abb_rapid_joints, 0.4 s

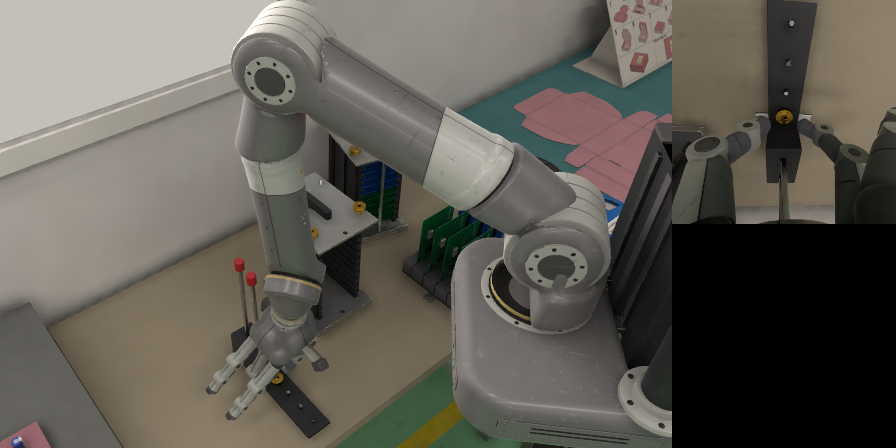R joints 7 55 -5 129 1 -16 -49, 447 -98 816, 16 -9 -98, 67 74 4, 34, tips 0 -30 176, 30 123 159, 0 27 178, -30 125 157. Torso joints 909. Base. Camera 265 623 1826, 8 -75 -66, -99 -12 1
MoveAbsJ [6.7,55.4,-5.2,128.9,0.7,-16.0,-49.3], vmax, fine, tool0;
g_MoveTo 33.7;
Set_thumb [0.0,-29.8,175.8];
Set_index [30.3,123.0,158.6];
Set_middle [0.0,27.2,177.9];
Set_ring [-30.3,124.5,156.9];
Set_torso [908.9];
Set_base [0.0,0.0,0.0];

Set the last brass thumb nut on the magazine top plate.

MoveAbsJ [7.5,58.8,-4.5,126.5,3.0,-17.2,-51.2], vmax, fine, tool0;
g_MoveTo 34.6;
Set_thumb [0.0,-30.1,175.7];
Set_index [30.3,124.9,156.6];
Set_middle [0.0,27.9,177.6];
Set_torso [909.9];
